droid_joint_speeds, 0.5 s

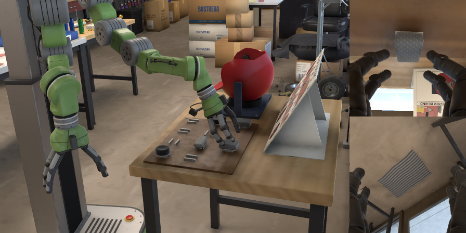R joints 63 -19 71 61 120 148 18, 260 -550 95, 0 0 -100, 78 63 0, 126, tips 18 -74 147, 18 74 147, -18 74 147, -18 -74 147. L joints -38 32 27 35 10 -82 -38, 636 -167 55, 46 -9 -89, 19 98 0, 55, tips 19 36 147, 18 -36 147, -18 -35 147, -18 35 147. Torso joints 678. Base. Camera 730 -1446 629, -20 91 -36, 98 19 -6

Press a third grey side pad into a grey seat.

[0.00, 0.00, 0.00, 0.00, 0.00, 0.00, 0.00, 0.00, 0.000, 0.000, 0.000, 0.000, 0.000, 0.000, 0.000, 0.000, 0.000, 0.000, 0.000, 0.000, 0.01, 0.15, -0.17, -0.12, -0.07, 0.18, -0.04, 0.60, -0.002, -0.002, 0.001, 0.000, -0.001, 0.001, 0.000, 0.001, 0.001, 0.000, 0.001, 0.001, 0.000, 0.000, 0.000, 0.000]
